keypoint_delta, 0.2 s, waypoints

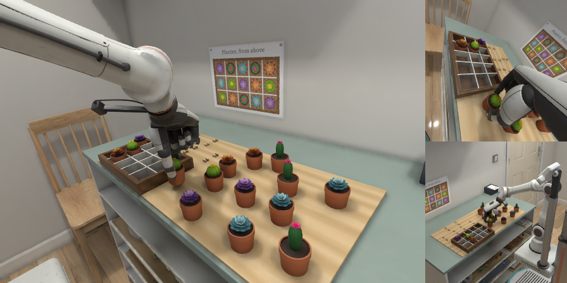R -135 298 564, 1 100 0, 3 0 100, 27, tips 22 33 177, 21 101 178, 9 62 95, -14 58 85, -30 58 77. Base. Camera 375, -4 39 92, 99 10 0

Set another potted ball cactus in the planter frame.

R476470518501499515501499485t501506499i501494499m500501497r500501497l500501498 B500500500
